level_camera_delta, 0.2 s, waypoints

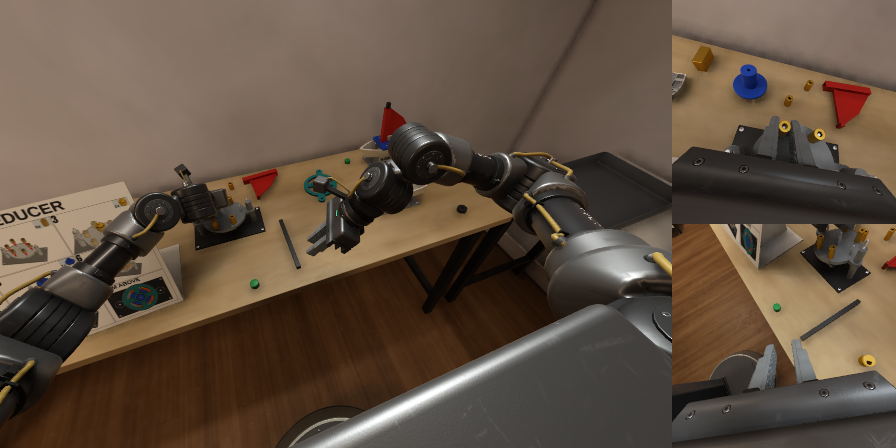R -49 464 351, -64 77 0, -1 0 100, 23. L -360 535 558, -27 65 71, 93 0 36, 15. Base. Camera 617, 0 75 66, 100 0 0

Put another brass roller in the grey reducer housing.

R500500500 L500507499500500500485
